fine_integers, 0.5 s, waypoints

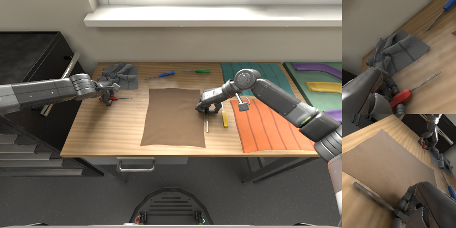R 486 -157 777, 0 0 -100, 11 99 0, 8, tips 17 29 107, 18 62 108, 6 44 74, -10 41 66, -22 40 60. L 557 282 776, 0 0 -100, -100 -5 0, 8, tips 18 -30 106, 18 -61 108, 6 -43 74, -10 -40 66, -21 -39 60. Base. Head 0 52. Camera 101 1 1335, 56 0 -83, 0 -100 0
48557,-15687,77667,1767,31365,-39,827,1701,2942,10652,1821,6170,10759,625,4367,7442,-979,4057,6576,-2156,3950,5952,55664,28201,77632,22681,-21681,6,783,1752,-2956,10641,1825,-6140,10811,621,-4337,7388,-971,-4033,6613,-2146,-3889,6008,0,0,0,0,9066

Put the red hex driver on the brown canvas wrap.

48546,-15752,77582,1762,31368,-67,0,1816,3760,10345,1899,5300,10455,629,4372,7023,-977,4056,6166,-2035,3951,5607,55670,28232,77438,22679,-21680,2,0,1860,-3688,10334,1911,-5425,10442,627,-4345,6885,-967,-4031,6124,-2016,-3942,5524,-5,10,-2,-22,9062
